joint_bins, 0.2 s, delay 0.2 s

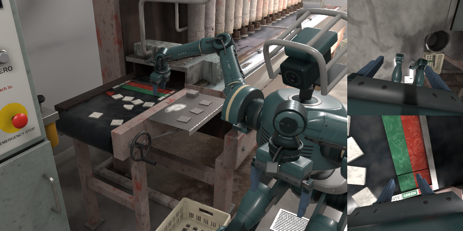R joints 42 142 -82 82 -65 61 19, -11 -767 835, -11 -31 -94, -96 -21 18, 57. L joints 129 36 -100 102 -57 97 -115, 395 132 930, 0 0 -100, 0 -100 0, 110. Torso joints 154. Base. Camera 955 395 1433, -61 -66 -44, -73 68 -2

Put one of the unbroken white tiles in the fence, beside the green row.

116 117 138 122 115 115 159 131 128 128 128 128 128 128 128 255 128 128 128 128
